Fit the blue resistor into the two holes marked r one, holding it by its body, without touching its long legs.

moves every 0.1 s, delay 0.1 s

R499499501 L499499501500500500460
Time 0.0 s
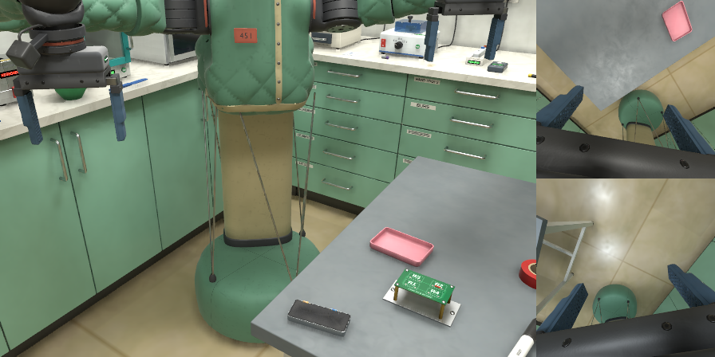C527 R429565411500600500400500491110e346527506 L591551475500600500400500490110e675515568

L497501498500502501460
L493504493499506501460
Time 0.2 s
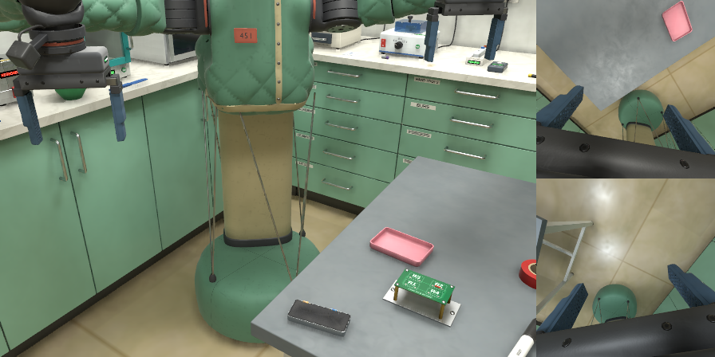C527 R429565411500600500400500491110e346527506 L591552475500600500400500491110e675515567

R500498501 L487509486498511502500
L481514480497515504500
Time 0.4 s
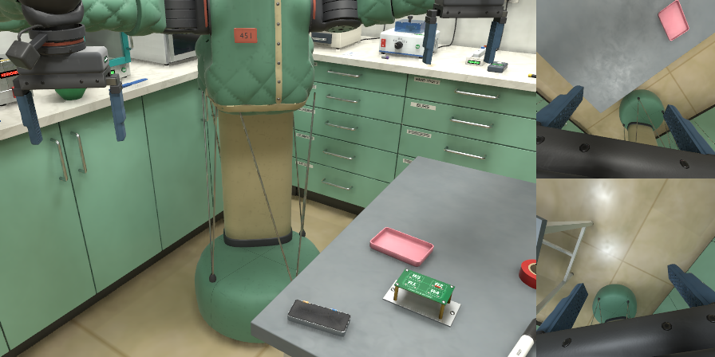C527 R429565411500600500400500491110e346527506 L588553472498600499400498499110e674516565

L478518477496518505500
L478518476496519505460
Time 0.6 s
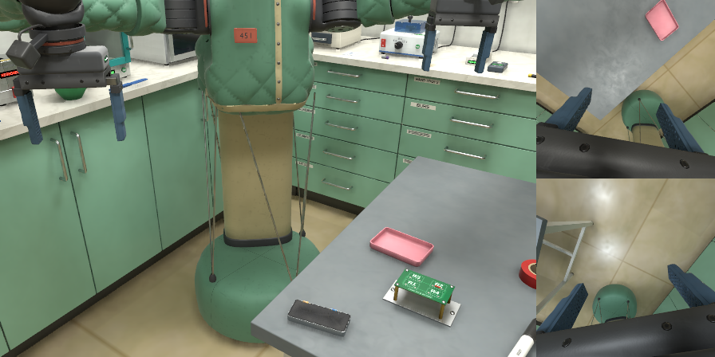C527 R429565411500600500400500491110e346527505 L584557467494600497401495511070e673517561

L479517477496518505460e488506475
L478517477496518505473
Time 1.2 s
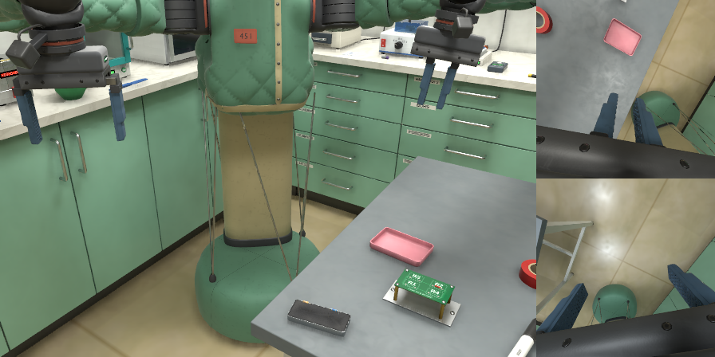C527 R429565411500600500400500491110e346527506 L571569452483598495414487550022e666523548

L478518477496518505500
L479517477496518505500e483511473
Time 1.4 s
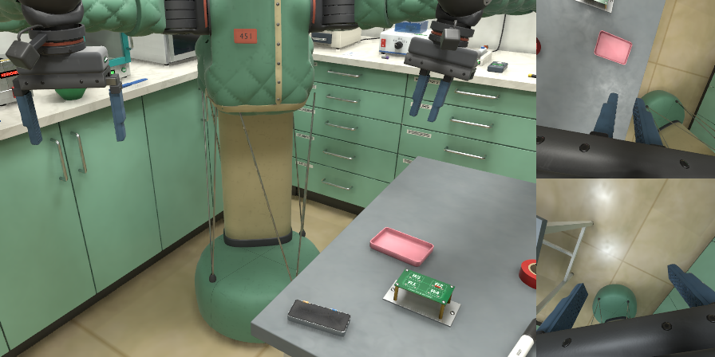C527 R429565411500600500400500491110e346527506 L566573447478597495422486561022e664525543

L479517477496518505500e482512473
L478516477496519505500
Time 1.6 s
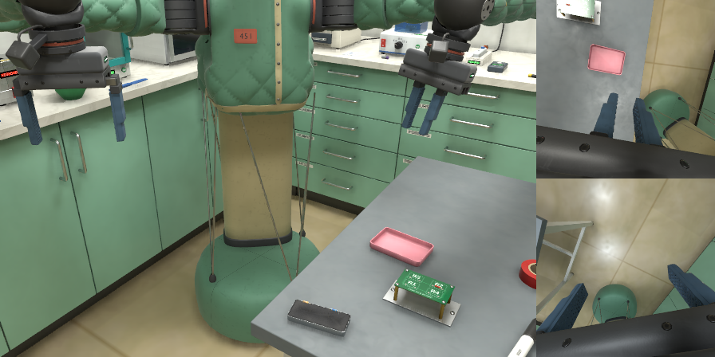C527 R429565411500600500400500491110e346527506 L562577442474597495431485571022e661527539

L478518477496519505500
L478517477495519505500
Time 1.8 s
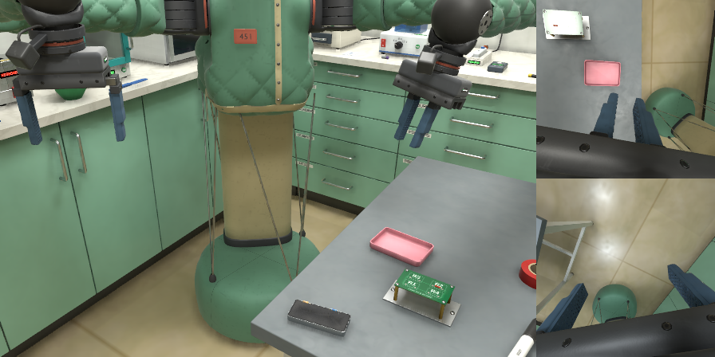C527 R429565411500600500400500491110e346527506 L558580438471596497439485578022e659529536

L479518478496518505500
L480518478496518505500
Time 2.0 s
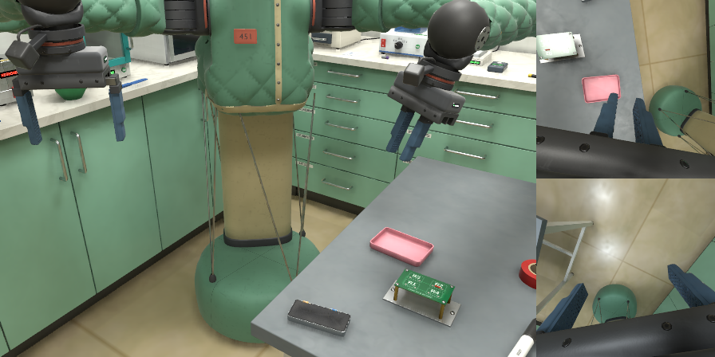C527 R429565411500600500400500491110e346527506 L554584433468595498451485586022e656532532

L479517477496518505500e474518471
L479518478496518504500e473516472
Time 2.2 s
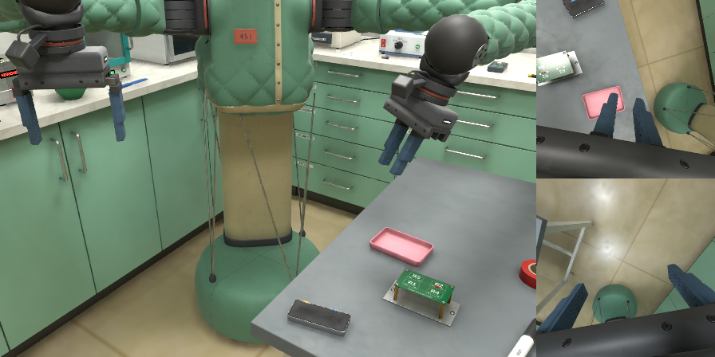C527 R429565411500600500400500491110e345527506 L548589427463593501466486593022e650537525

L479517478496518504500
L479518478496518505500
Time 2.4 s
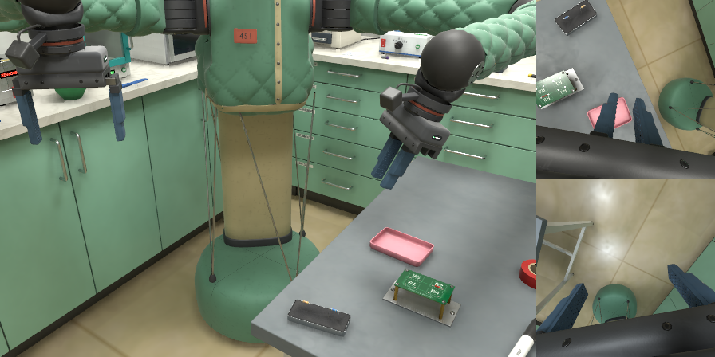C527 R429565411500600500400500491110e345527506 L544593422461592504479487597022e645540520

L479517478496519505500
L479517478496519505500
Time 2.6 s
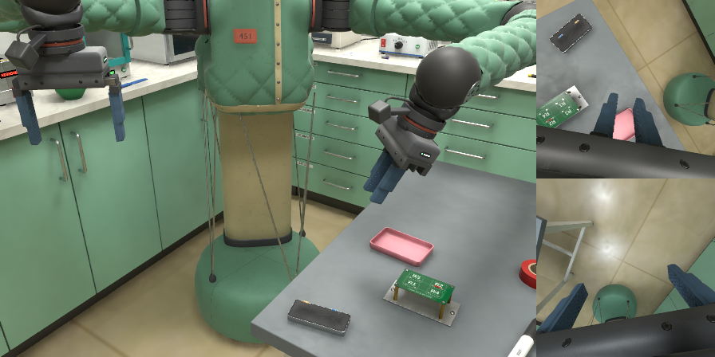C527 R429565411500600500400500491110e345527506 L540596418458591507492489599022e640544515

L480518478496518505500
L481517478496518505500
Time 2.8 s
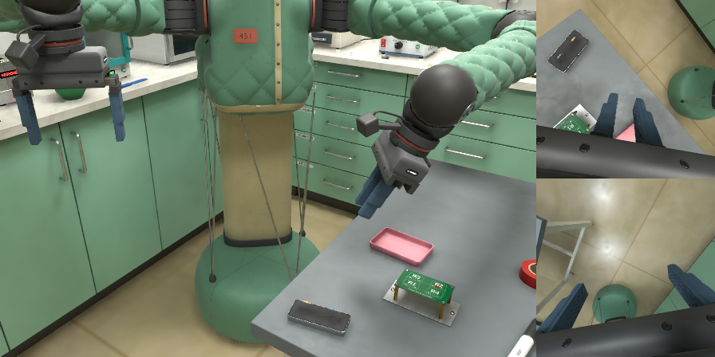C527 R429565411500600500400500491110e345527506 L535600413456589510506492599022e634548511

R501498502 L480517478496518505500e459519473
L480517479496518505500e458517475
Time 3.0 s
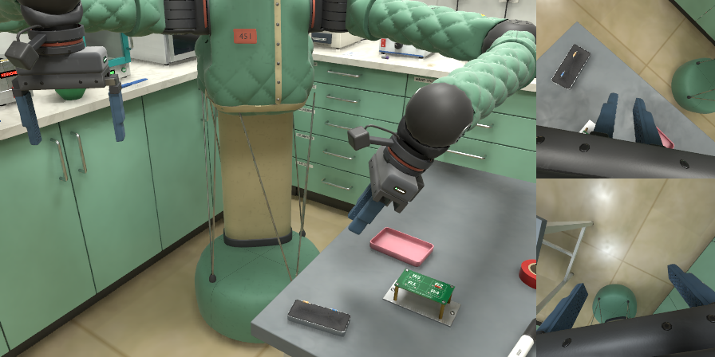C527 R429565411500600500400500491110e345527506 L531604408455588514520494598022e627552506

L482515481496516504500
L487511486497512503500
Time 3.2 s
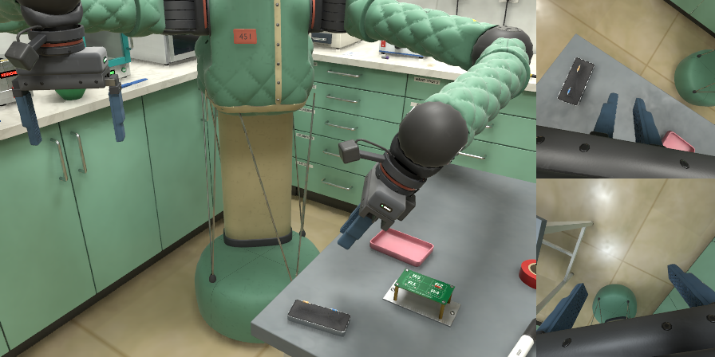C527 R429565411500600500400500491110e345527506 L527608403454587518532498595022e620554502

L493506493498507502500
L498501498
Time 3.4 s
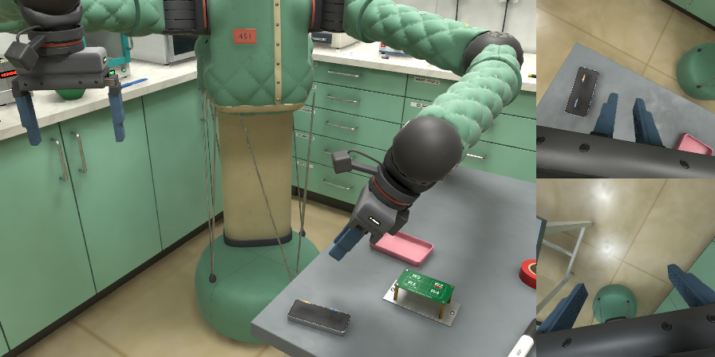C527 R429565411500600500400500491110e345527506 L525610402454587519536499593022e618555501

L501499500499501500500
L502498501
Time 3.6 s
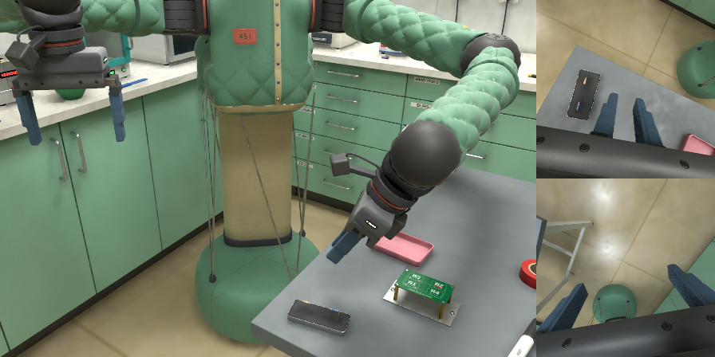C527 R429565411500600500400500491110e345527506 L525610401453586519538500593022e616556500

hold
hold
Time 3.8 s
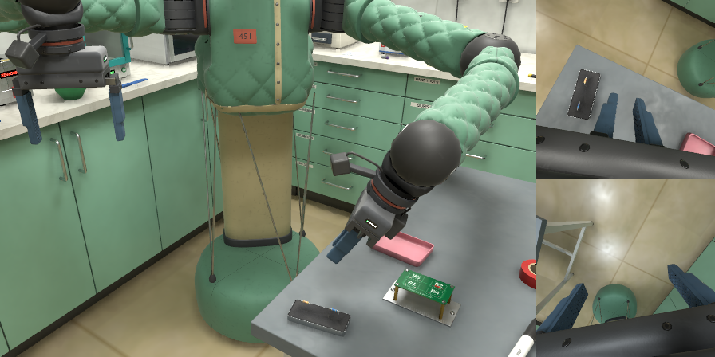C527 R429565411500600500400500491110e345527506 L525610401454587519538500592022e616556500

hold
L501498501
hold
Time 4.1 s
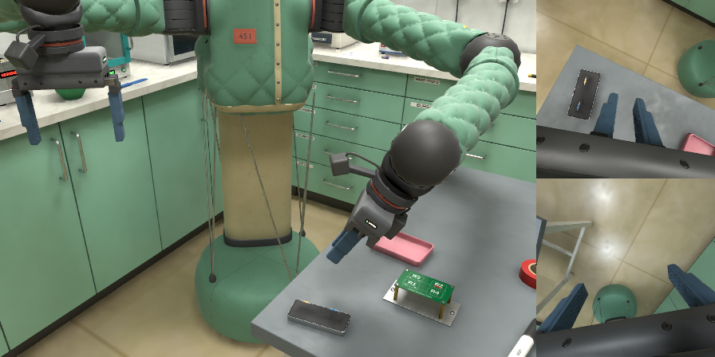C527 R429565411500600500400500491110e345527506 L525610401454587519538500592022e616556500

hold
hold
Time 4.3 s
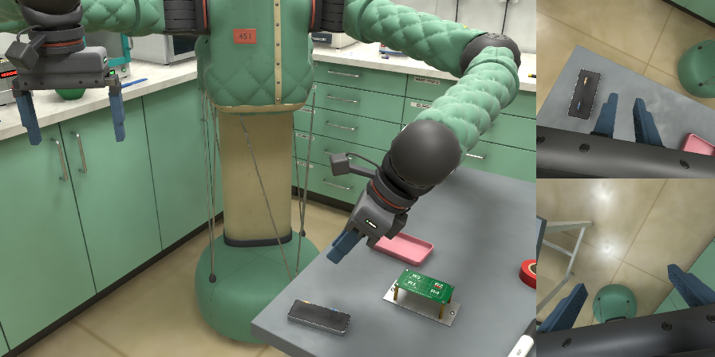C527 R429565411500600500400500491110e345527506 L525610401454587519538500592022e616556500

hold
hold
L501497502
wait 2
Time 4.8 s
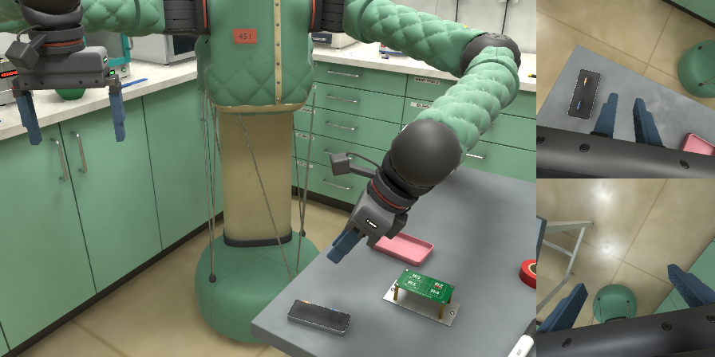C527 R429565411500600500400500491110e345527506 L525610401454587519538500592022e617556500

hold
L500500494
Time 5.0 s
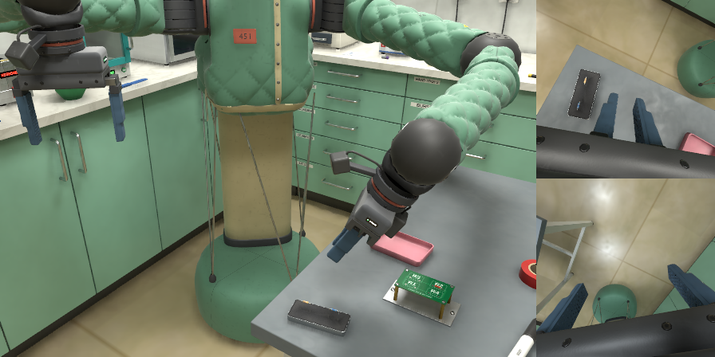C527 R429565411500600500400500491110e345527506 L525609401454587519538500592022e617556500

L498502484
L494506474
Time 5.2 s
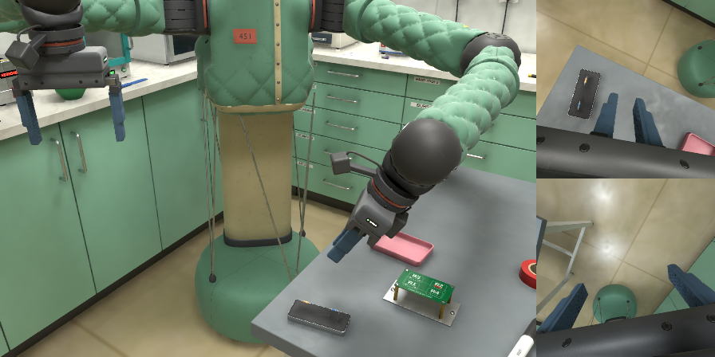C527 R429565411500600500400500491110e345527506 L525610399454587519538500592022e613556499

L492509468e448507478
L493512469500501500500e445507480
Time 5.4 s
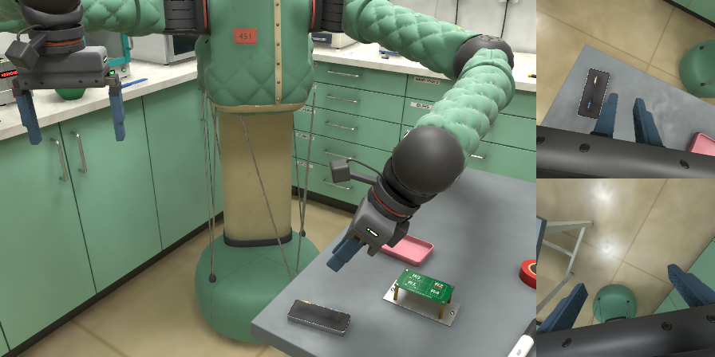C527 R429565411500600500400500491110e345527506 L523612393454586519538500592022e605557495

L496513476e450509484
L498513486e461511489
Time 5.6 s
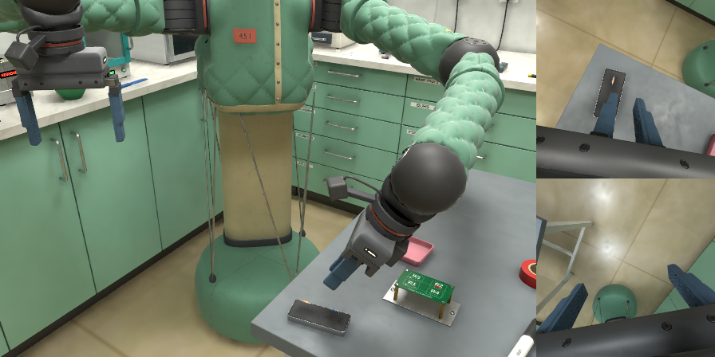C527 R429565411500600500400500491110e345527506 L522613388454586520539499592022e601557493

L499510494e471508492
L501505499
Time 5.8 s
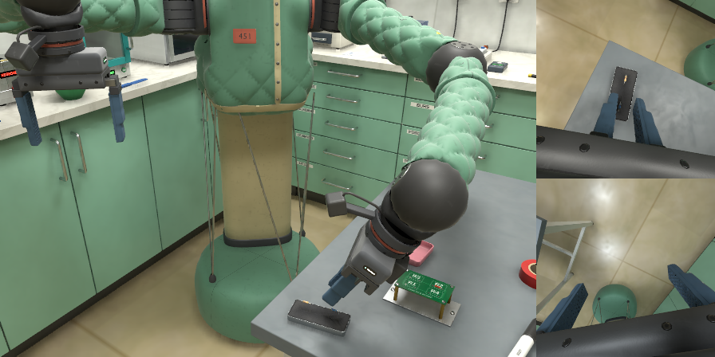C527 R429565411500600500400500491110e345527506 L522617384454586520539499592022e595559491

hold
hold
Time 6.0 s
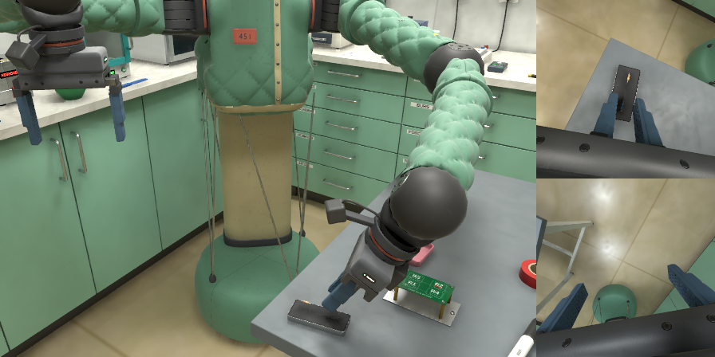C527 R429565411500600500400500491110e345527506 L522618384454586520539500592022e594559491

L500499502
hold
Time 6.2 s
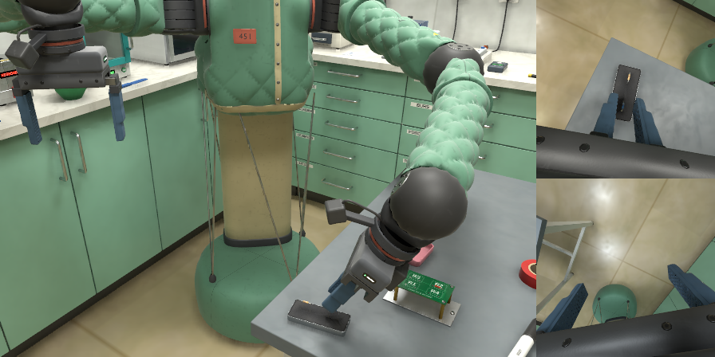C527 R429565411500600500400500491110e345527506 L521618384454586520539500592022e594559491

hold
hold
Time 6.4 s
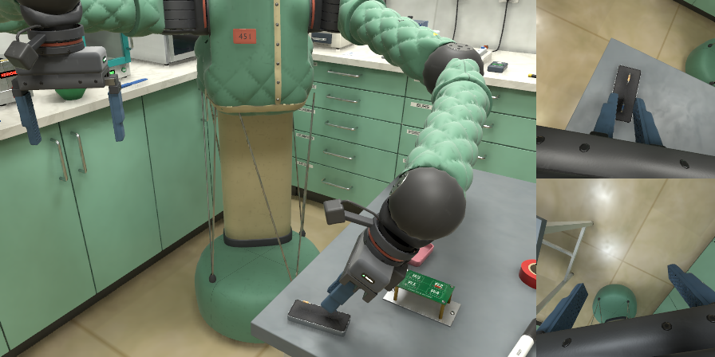C527 R429565411500600500400500491110e345527506 L521619384454586520539500592022e594559491

L501502501499500500491
L501506501
L501507501500500500500
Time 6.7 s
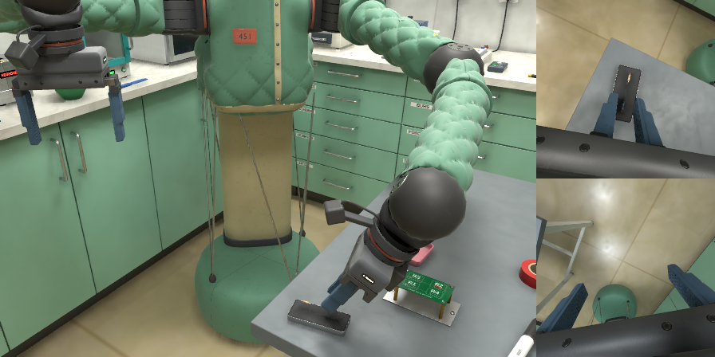C527 R429565411500600500400500491110e345527506 L521619383454587519539500592016e594560491

L501505502
hold
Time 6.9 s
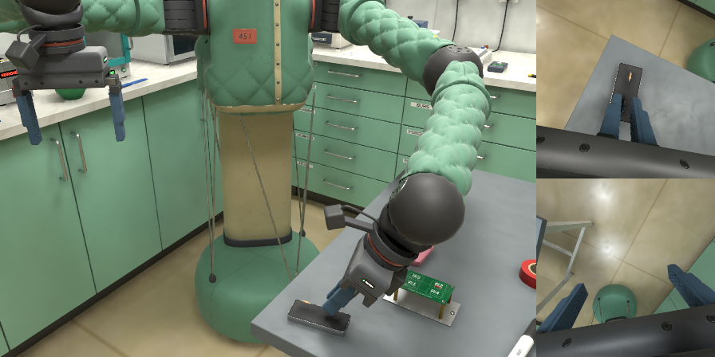C527 R429565411500600500400500491110e345527506 L521621383454587520539500592013e594561491

L501499502
hold
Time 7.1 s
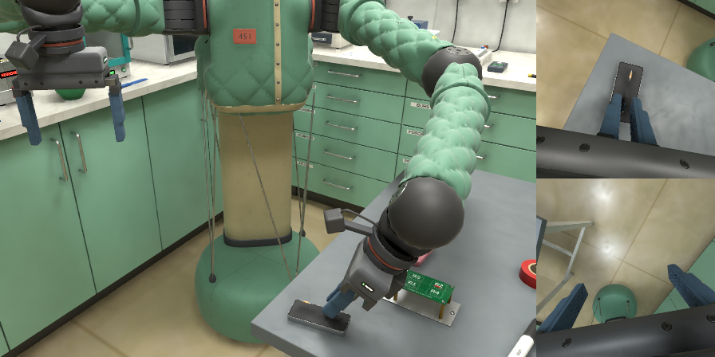C527 R429565411500600500400500491110e345527506 L521622384454587520539500592013e594561491

hold
hold
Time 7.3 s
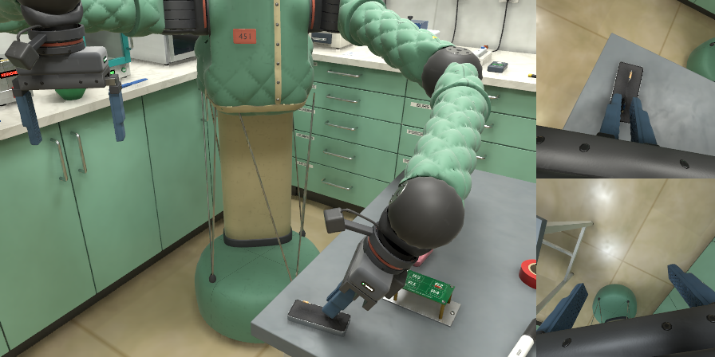C527 R429565411500600500400500491110e345527506 L521622384454587520539500592013e594561491

L501498501500500500497
hold
hold
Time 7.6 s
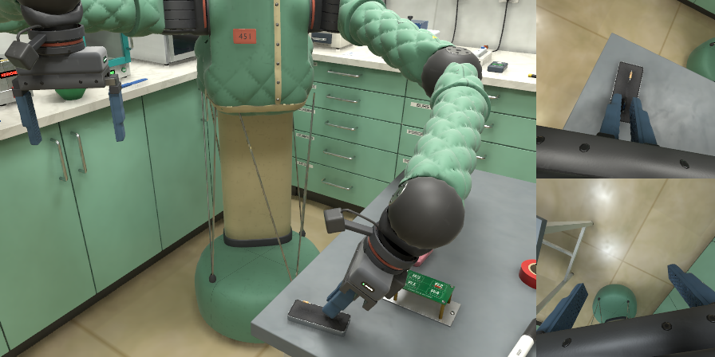C527 R429565411500600500400500491110e345527506 L521622383454587520539500592010e594561491

L501498502500500500497
hold
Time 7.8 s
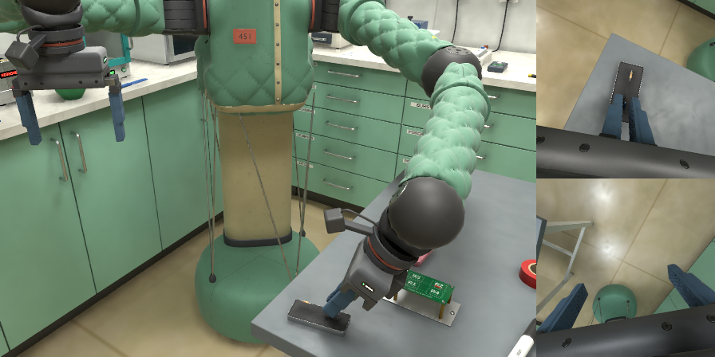C527 R429565411500600500400500491110e345527506 L521622383454587520539500592005e594561491

L501499502500500500497
hold
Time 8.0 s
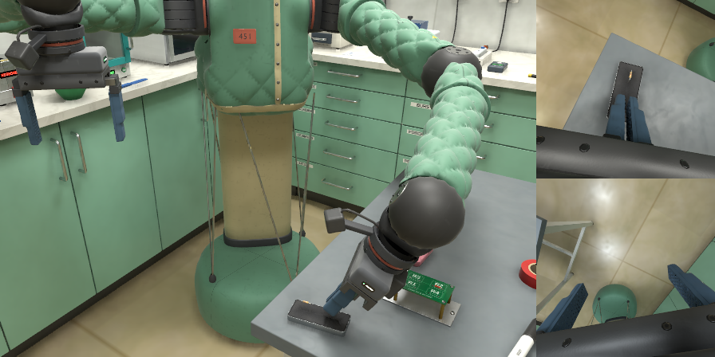C527 R429565411500600500400500491110e345527506 L522622383454587520539500592002e594561491

hold
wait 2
L500495501499500500504
